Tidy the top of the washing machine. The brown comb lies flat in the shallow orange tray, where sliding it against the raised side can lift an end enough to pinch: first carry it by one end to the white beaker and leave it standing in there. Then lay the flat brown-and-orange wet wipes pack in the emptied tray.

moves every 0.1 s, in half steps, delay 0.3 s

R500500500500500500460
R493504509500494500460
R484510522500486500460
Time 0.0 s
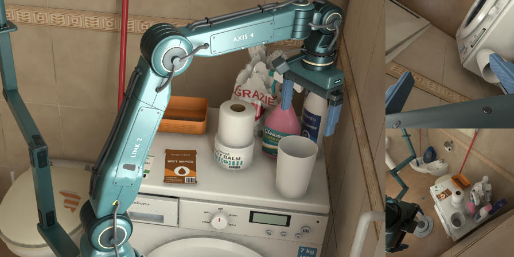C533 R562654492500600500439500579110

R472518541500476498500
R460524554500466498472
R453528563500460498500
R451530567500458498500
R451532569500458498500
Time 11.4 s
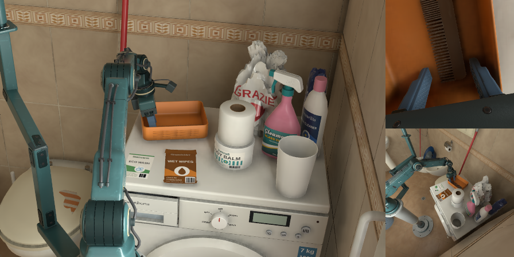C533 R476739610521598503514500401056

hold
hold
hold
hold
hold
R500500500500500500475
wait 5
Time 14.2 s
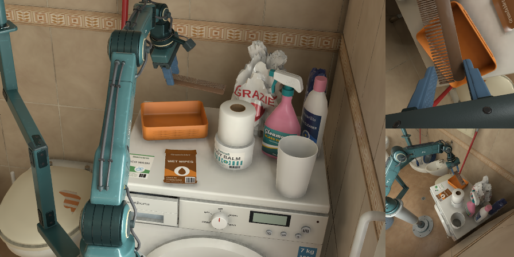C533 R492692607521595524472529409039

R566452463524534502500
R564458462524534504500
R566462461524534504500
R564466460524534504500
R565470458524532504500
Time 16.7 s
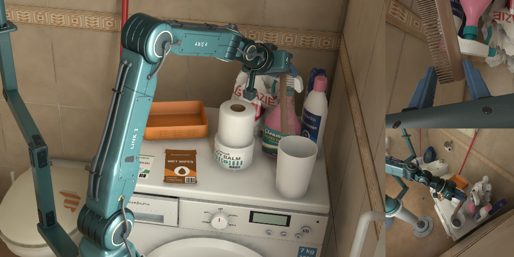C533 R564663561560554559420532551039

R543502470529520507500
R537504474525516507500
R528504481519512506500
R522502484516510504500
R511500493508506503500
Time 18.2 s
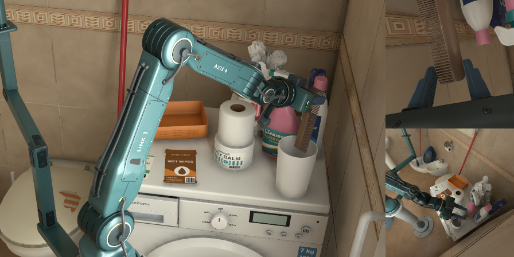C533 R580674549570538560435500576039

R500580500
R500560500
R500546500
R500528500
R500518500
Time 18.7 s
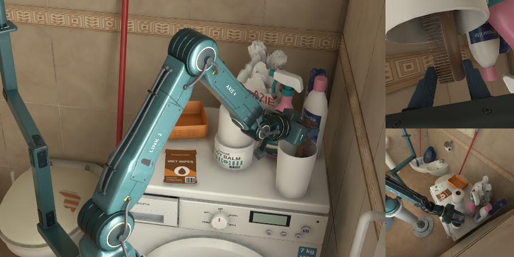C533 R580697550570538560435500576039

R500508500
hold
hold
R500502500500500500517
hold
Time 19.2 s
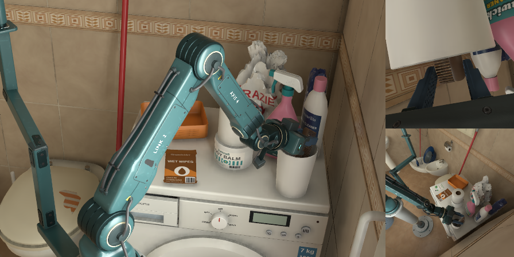C533 R580702550571537560435500576039

hold
hold
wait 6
R491476493500500498475
R479454488498498500500
R459436488491494505500
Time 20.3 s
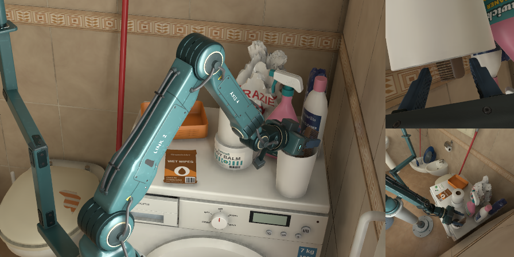C533 R580703550570538560435500576056

R442436494485490510500
R421452506478486516500
R408474515474482517500
R401492522470478519500
R401502522470476517500
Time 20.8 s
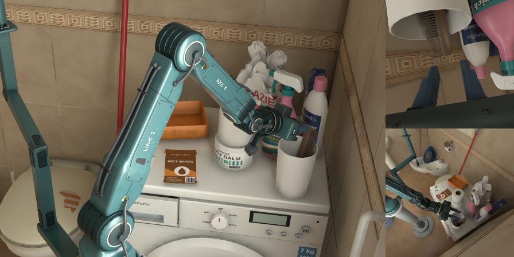C533 R572691548566544561432502573031

R403508524470476517500
R405516522472476515500
R405520524470476515500
R407526522470476515500
R409530523470474515500
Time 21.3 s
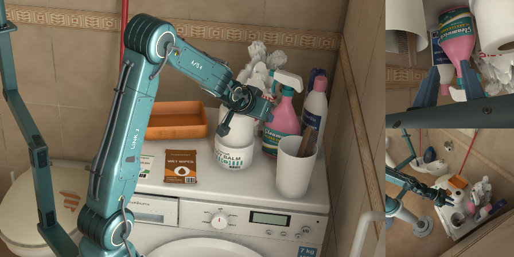C533 R548690553547567557419507558031

R411536521470474513500
R414542519470474513500
R416546519470474513500
R422552518471474511500
R424558518469474511500
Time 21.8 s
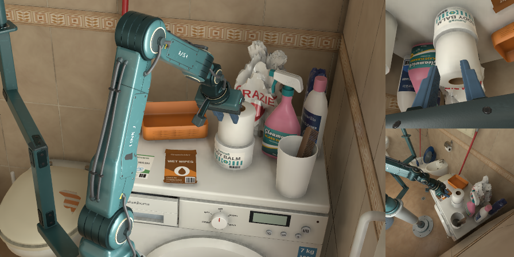C533 R526697558528584546408510538031

R428566515469476511500
R432572513469476511500
R439582510467478511500
R449586509467478511500
R463584504469484509500
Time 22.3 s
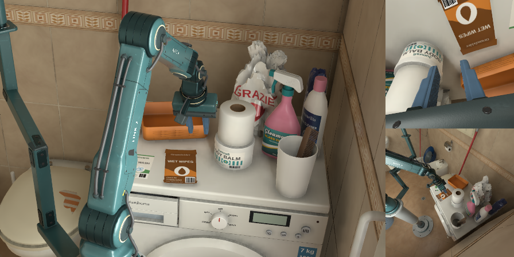C533 R509709562513595529402508518031

R476576499475488507500
R488564497481492506500
R496548498489496505500
R500526500496498502500
R500510500
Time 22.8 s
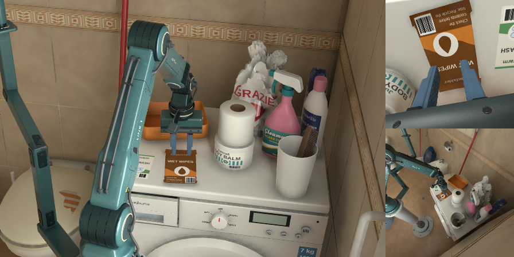C533 R497730563502600503400502500031

hold
hold
R500510500
R500522502
R500528502
R500524502500502500500
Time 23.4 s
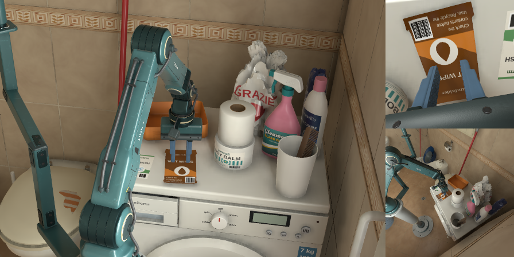C533 R497735563500600500400500498031

R500520500
R500514500
R500508500
hold
hold
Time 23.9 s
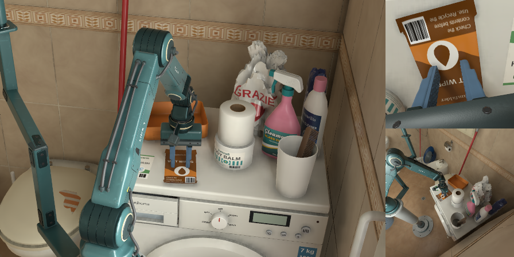C533 R497740564500600500400500499031

R500504500500500500494
R500504498
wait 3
R500504498500500500494
hold
R500504498500500500494
hold
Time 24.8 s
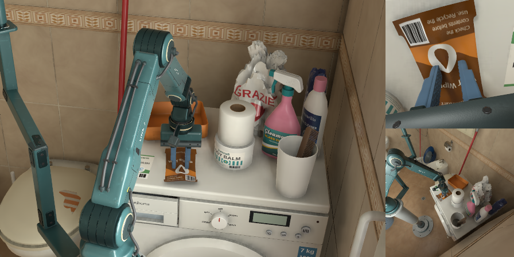C533 R497741564500600500400500499025

R500504498500500500495
hold
R500504500498500500497
hold
R500504500500500500497
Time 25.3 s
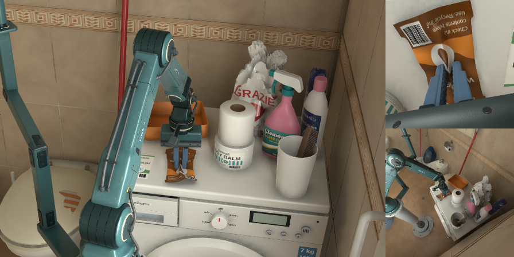C533 R497741564500600501400500499011

hold
R500504500
hold
R500504500498500500497
R500504500498500500504
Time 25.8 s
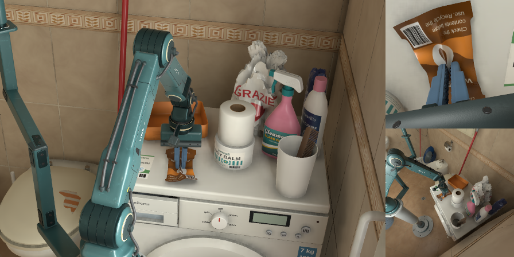C533 R497741564500600501400500499006

R498506500500500500504
hold
R498504498
hold
hold
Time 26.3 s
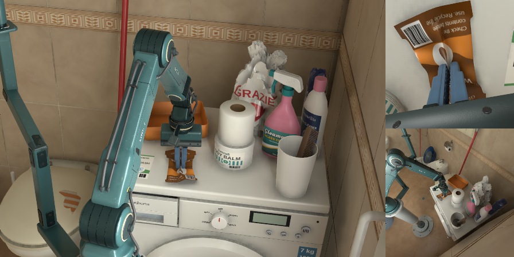C533 R497741564501600500400501499005

hold
R500482498498500502500
R500460498496504502500
R500440502498518502500
R499434508500532500500
R498432516502540500500
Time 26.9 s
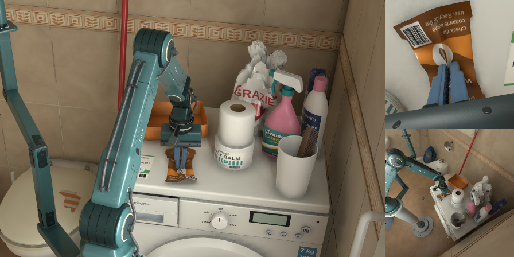C533 R497740564500600500400500499005

R497436526502542500500
R494440536500544500500
R493444544500544500500
R493448550502542500500
R492454557502542500500
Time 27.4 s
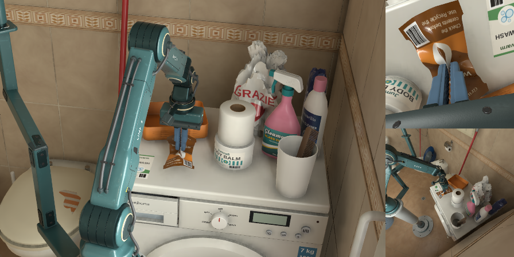C533 R497725566500600501403500524005

R489464563502542500500
R489476567502542500500
R489484571502544500500
R488494573502544500500
R488504573502542502500
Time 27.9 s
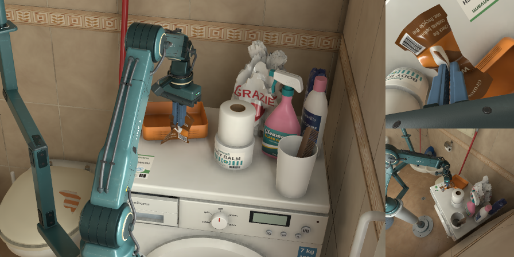C533 R495713579500600501417500556004

R489510571502542502500
R491518569502542500500
R489524567504542500500
R489534563504544500500
R490540559504544502500
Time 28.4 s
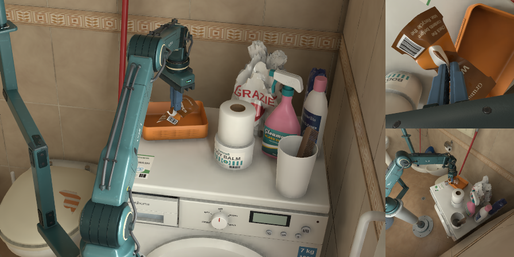C533 R492712596500600502443498582004

R493548550502542502500
R494556540502538502500
R496568524502526500500
R497576510
R500570500
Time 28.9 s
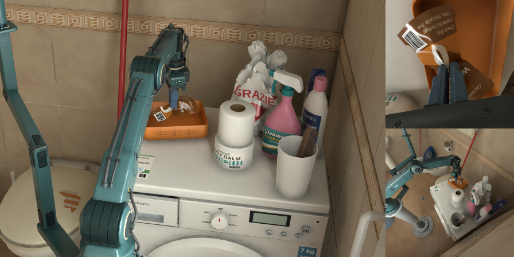C533 R490720611500600504475496597004

R500558498
R500542500
R500530500
hold
R500506500
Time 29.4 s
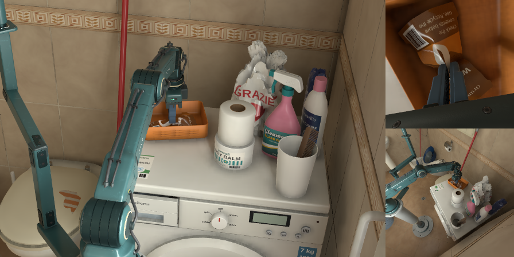C533 R489736614501600505487495599004

hold
hold
hold
R500500500
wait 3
R500500500
hold
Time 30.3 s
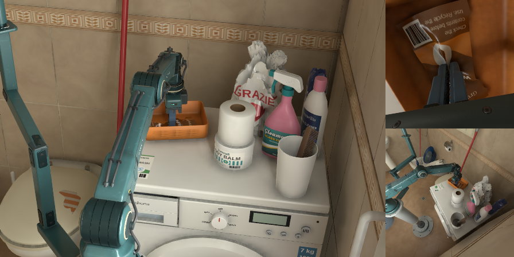C533 R489739614501600505487495599004

hold
hold
R500500500500500500526
hold
hold
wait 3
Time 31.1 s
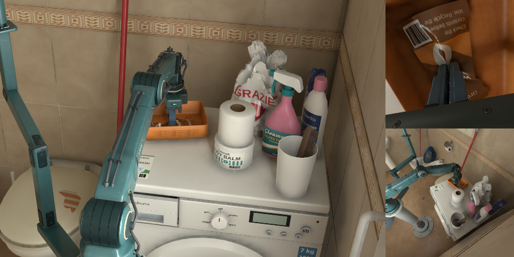C533 R489739614501600505487495599004

hold
hold
R500472498500500500540
R500440496500500500540
R499406488500500500540
R496396477500500500540
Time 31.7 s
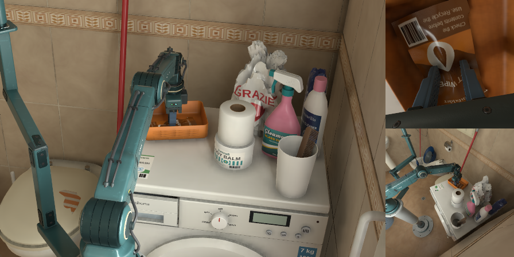C533 R489739614501600505487495599030

R495398467
R494414465
R495436469
R496454477
R499476486
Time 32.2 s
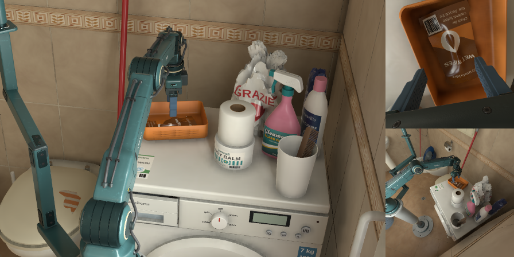C533 R489721611501600505487495599070

hold
hold
hold
hold
hold
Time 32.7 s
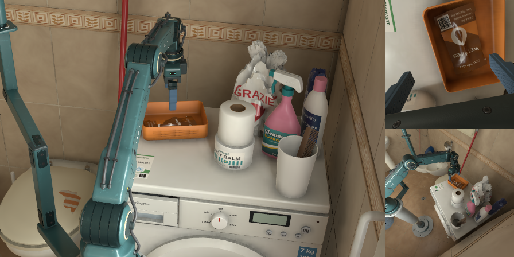C533 R488709605501600505487495599110

hold
hold
hold
hold
hold
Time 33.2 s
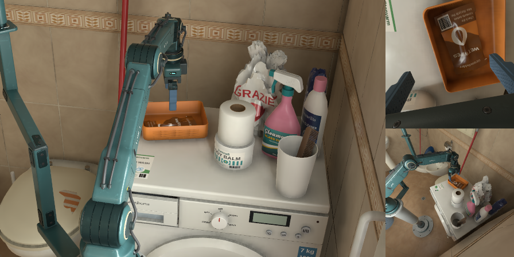C533 R488709605501600505487495599110

hold
hold
hold
hold
hold
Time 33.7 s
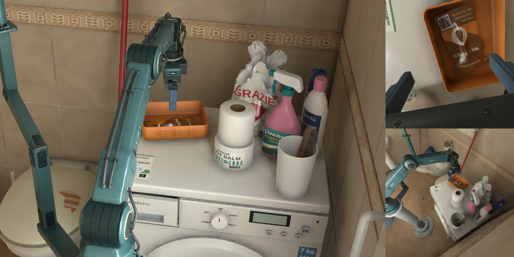C533 R488709605501600505487495599110

done
